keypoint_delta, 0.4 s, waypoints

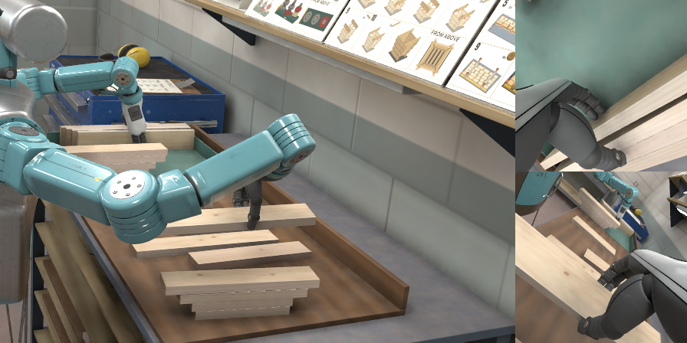R 29 533 1394, -5 99 10, -33 -11 94, 52, tips 15 13 125, 21 79 125, 4 80 125. L -303 632 2218, -13 60 79, -50 -72 47, 62, tips 15 -9 125, 21 -85 125, 4 -85 125. Base. Camera 696, 3 31 95, 100 -10 0

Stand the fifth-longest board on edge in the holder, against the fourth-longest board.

R488498535486499527494495498t503540489i499474494m501484496 L498500512502503498497496502t500500500i500500500m500500500 B500500500
